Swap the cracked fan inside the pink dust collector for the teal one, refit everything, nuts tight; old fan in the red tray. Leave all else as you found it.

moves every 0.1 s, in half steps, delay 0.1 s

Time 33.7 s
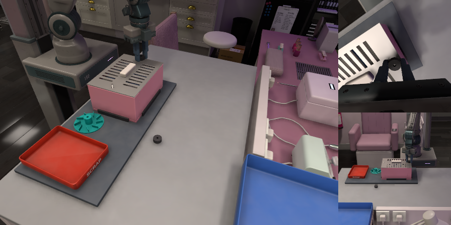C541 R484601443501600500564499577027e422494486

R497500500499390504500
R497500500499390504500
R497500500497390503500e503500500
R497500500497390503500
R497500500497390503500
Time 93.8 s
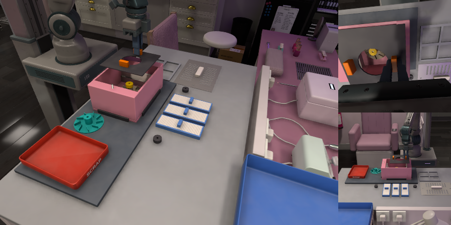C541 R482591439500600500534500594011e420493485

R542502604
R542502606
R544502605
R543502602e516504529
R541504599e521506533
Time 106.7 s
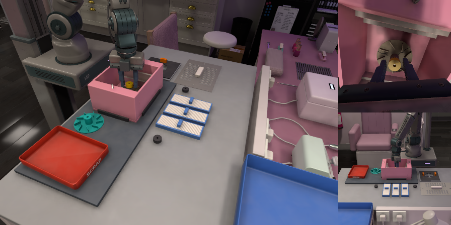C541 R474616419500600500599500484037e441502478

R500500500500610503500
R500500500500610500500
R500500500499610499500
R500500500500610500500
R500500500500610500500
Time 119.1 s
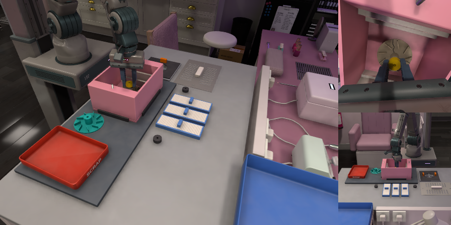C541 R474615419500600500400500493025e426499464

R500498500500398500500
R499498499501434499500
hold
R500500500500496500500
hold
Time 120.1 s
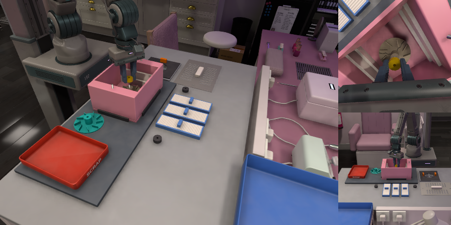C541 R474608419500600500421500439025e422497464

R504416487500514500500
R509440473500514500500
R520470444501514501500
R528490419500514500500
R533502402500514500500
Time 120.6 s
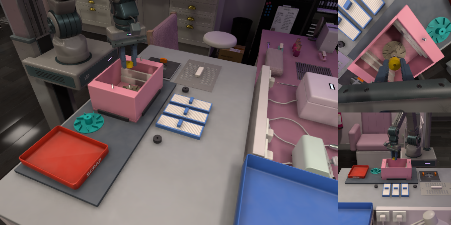C541 R477592411500600500414500449025e419496467

R537504397500514500500
R538506393500514500500
R537508394499514499500
R534514403499514499500
R530526413499514499500
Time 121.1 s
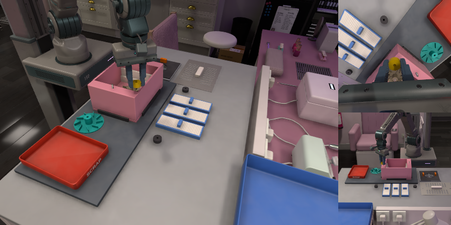C541 R487593384500600501408500460025e431506449

R528550422499514499500
R525572427500514500500
R524584432499514501500
R524588432497514500500
R524586432499514499500
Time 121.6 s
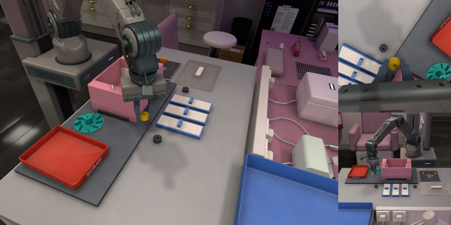C541 R494609364499600501404500472025e442523432

R521584437499514499500
R516582454500514500500e527578465
R509574476499512499500
R504552493
R501532499
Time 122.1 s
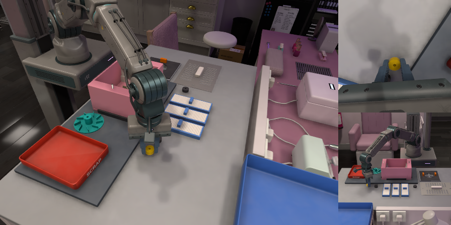C541 R498630352500600500401500484025e449544421

R499514501500500500500
hold
hold
R500508500501500501513
hold
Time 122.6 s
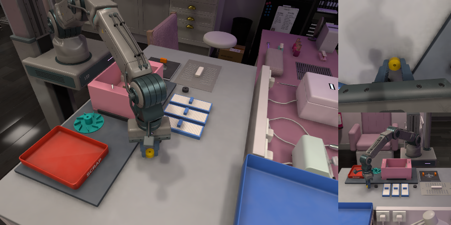C541 R498632352500600500401501484027e449545420

hold
R500502500
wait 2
R500478500500500500496
R499454504
R493428521500506500500
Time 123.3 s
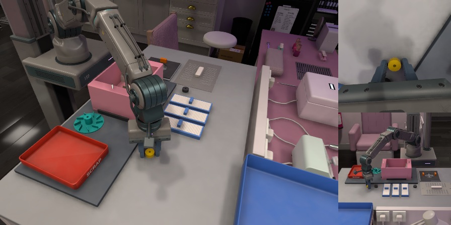C541 R498632352500600501401500484034e449545420

R485420541500512500500
R480416558499514501500
R476418568499514501500
R475418573500514500500
R474418574500514500500
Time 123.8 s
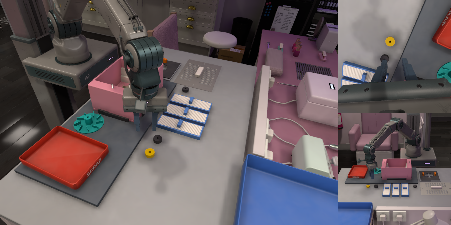C541 R494612363500600500400500493034e444527431

R472426573501514501500
R473438574501514501500
R471462583501514501500
R467482596501514501500
R464494604501514501500
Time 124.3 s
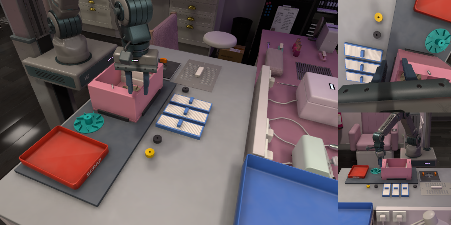C541 R487595383500600500400500506034e435508449

R463498606500512500500
R461500604500512500500
R464500601501514501500
R471508583501514501500
R479520560500514500500
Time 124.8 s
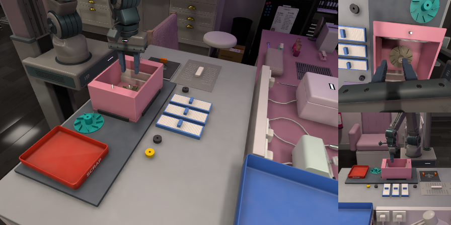C541 R477594410500600500402500518034e422497467

R487546534500514500500
R495566514503514500500
R500568503503514500500
R501554499500512500500
R499530501500508500500
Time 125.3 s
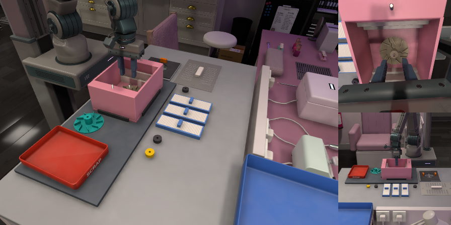C541 R474606419500600501405500531034e423496468

hold
hold
hold
R503516500e514504500
R503532500
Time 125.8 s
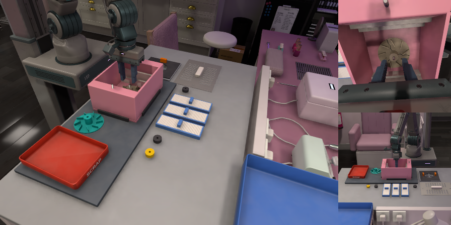C541 R474610419500600501406500534034e424497467

R503538500
R500534500
R499528499
R500522500
R500512500
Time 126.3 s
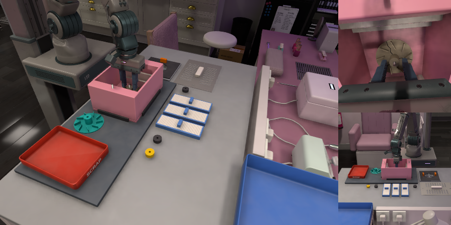C541 R474618419500600501406500534034e429500464

hold
hold
R500500500499500501466
hold
hold
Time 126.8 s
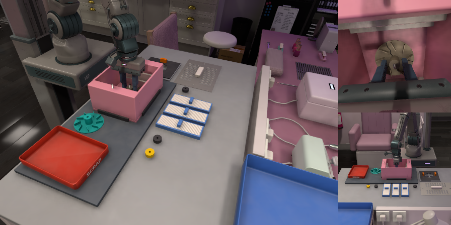C541 R474620419499600500406499534034e430500464

hold
hold
hold
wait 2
R500478500
R500454500
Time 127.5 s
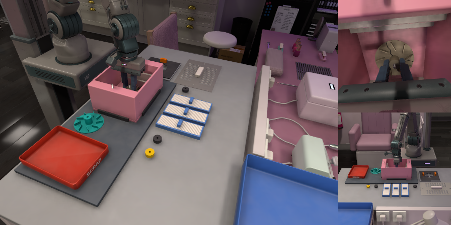C541 R474620419499600500406499534023e430500464

R500434500
R500426500
R500412500
R499402499
R497414492
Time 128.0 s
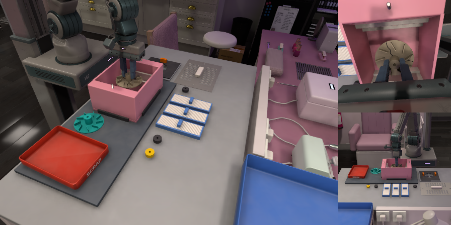C541 R475603419500600500406500534023e422496470

R491438480
R479466452
R467486427
R458498408
R454502401
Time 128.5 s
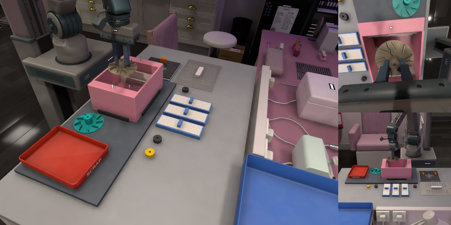C541 R470589410499600500406499534023e418495470

R451502398
R451502398499500499500
R454506398
R454516401
R457536406
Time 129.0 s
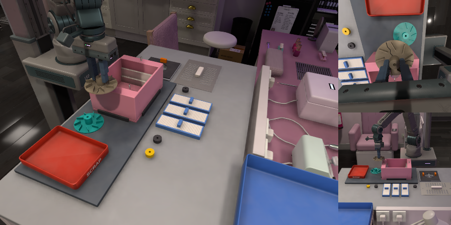C541 R458590383500600500406500534023e422499457

R458552410
R458560413
R460560415
R460560418
R463558420e505554431
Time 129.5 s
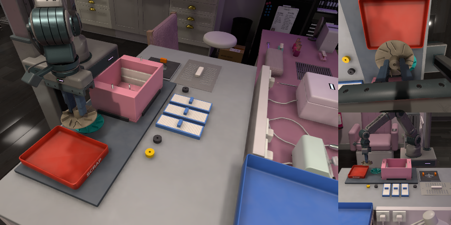C541 R447602360500600500406500534023e424510438

R469546434e504548446
R479532455
R490514479
hold
hold
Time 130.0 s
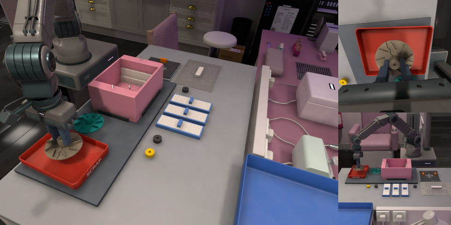C541 R440613345500600500406500534023e425521425

hold
hold
R498518496
R496536493
R497546494
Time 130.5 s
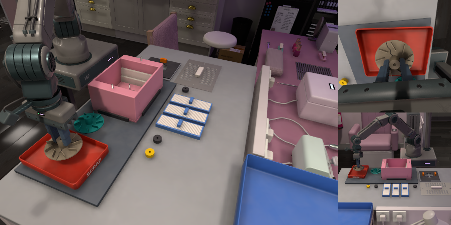C541 R440614345500600500406500534023e425521425

R499544499
R500534500
R500524500
R499512501
R499504501
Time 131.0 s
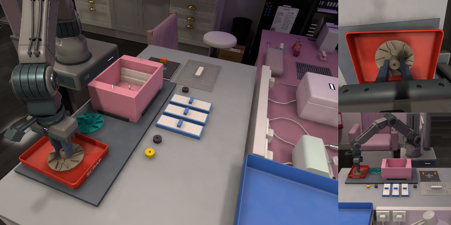C541 R440624344500600500406500534023e425525421

hold
hold
R500502500501500499510
R500502500501500499508
hold
hold
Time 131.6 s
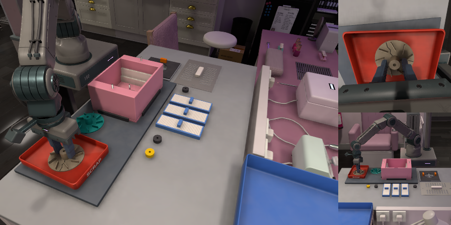C541 R440624344500600501406500534031e425525421

R500498500
hold
hold
R501480501500500500503
R502462504
R503456514
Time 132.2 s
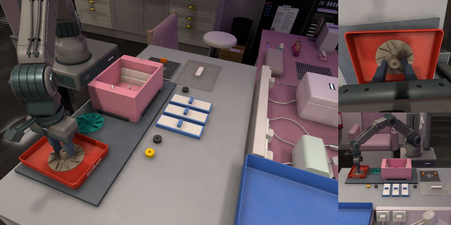C541 R440622344500600501406500534034e425525421

R505466530
R508480555
R512490578
R515496592
R516498596e506452566
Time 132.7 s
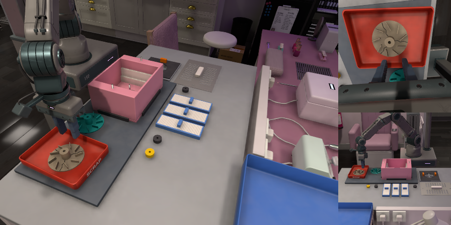C541 R442616357500600500406500534034e424516431

R515498594
R515498589
R512498569
R508498546
R505500524
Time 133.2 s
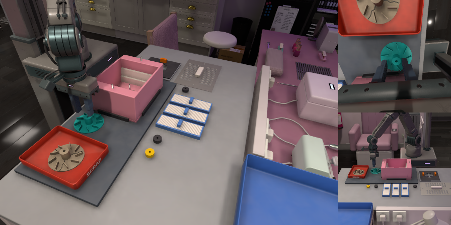C541 R445615379500600500406500534034e424505446

hold
hold
hold
R499516501
R497532500
R497538500
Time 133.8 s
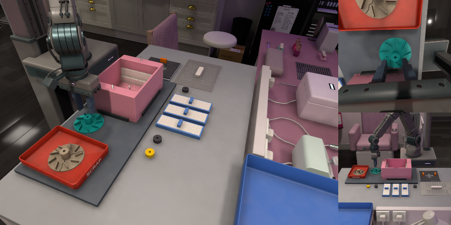C541 R445616381500600500406500534034e424504447

R499534499
R500528500
R500522500
R500512500
hold
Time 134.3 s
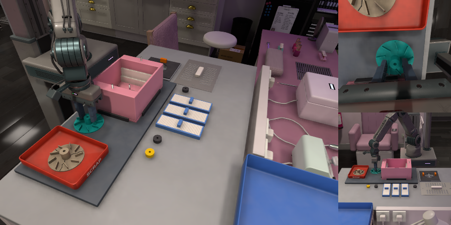C541 R445625381500600501406500534034e426507443

hold
R500500500499500501466
hold
hold
hold
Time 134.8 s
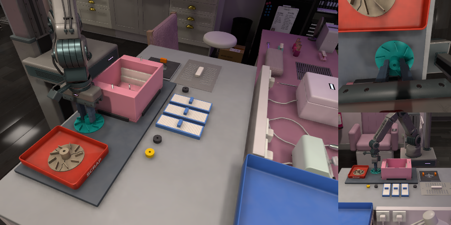C541 R445625381500600500406500534023e426507443

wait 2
R500476500
R500450500
R500420500
R500404500
R500392500
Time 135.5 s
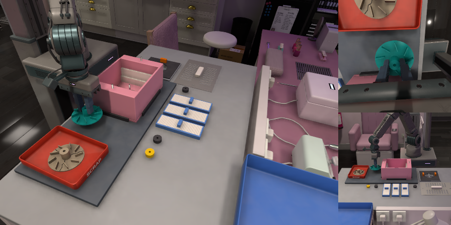C541 R445613381500600500406500534023e424504447

R501394501
R504410504
R510432512
R526460533
R544480556
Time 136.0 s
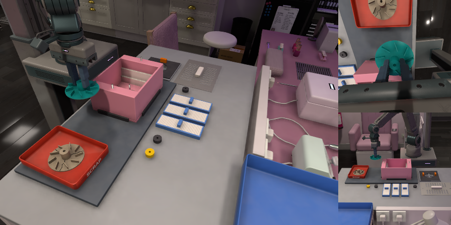C541 R447590382500600500406500534023e418498457

R558494575
R564498583
R566498588
R567498586
R566500585
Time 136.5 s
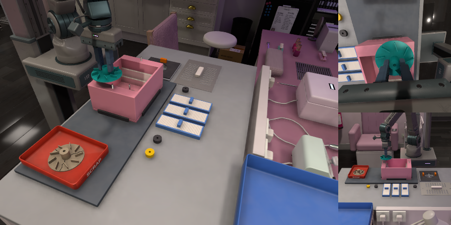C541 R462589403500600500406500534023e416495468

R561504578
R545516560
R529534536
R513558518
R504572507
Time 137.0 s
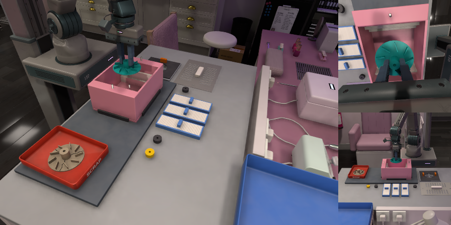C541 R474594418500600500406500534023e417494472

R500568500
R499552499
R500528500
hold
hold
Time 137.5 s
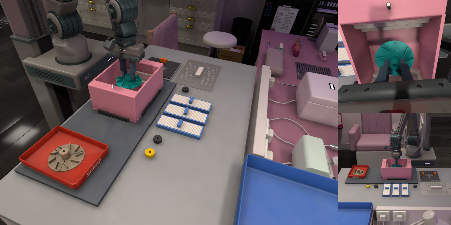C541 R474607419500600500406500534023e423497468

hold
R499508499
R499516499
R500520500
R500518500
R500510500
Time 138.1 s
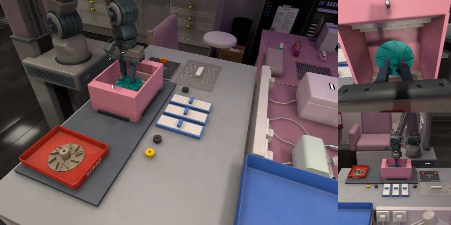C541 R474610419500600500406500534023e424497467

hold
R500500500
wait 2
R500504500
R500508500
R500512500
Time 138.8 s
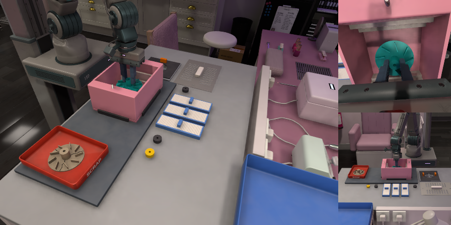C541 R474612419500600500406500534023e425498466

R499512499
R499508499
R500504500
hold
hold
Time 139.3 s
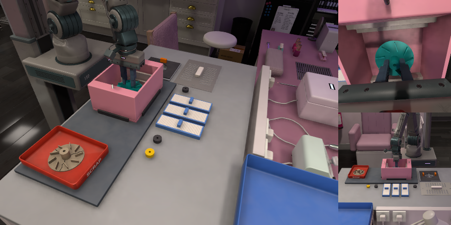C541 R474614418500600500406500534023e426498465

R500508500
R499518499
R499524499
R500524500e518508495
R500520500
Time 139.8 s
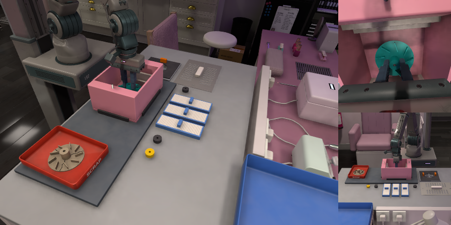C541 R474618418500600500406500534023e428499464

R500514500
R499506499
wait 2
R500502500
hold
R500504500
hold
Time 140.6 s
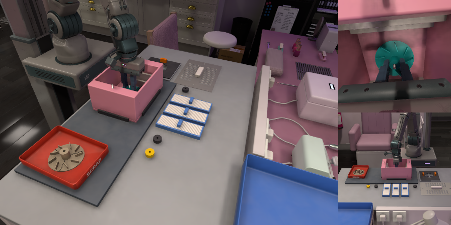C541 R474620418500600500406500534023e430500463

hold
R500504500499500501510
R500504500499500501508
hold
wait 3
R500476500500500500507
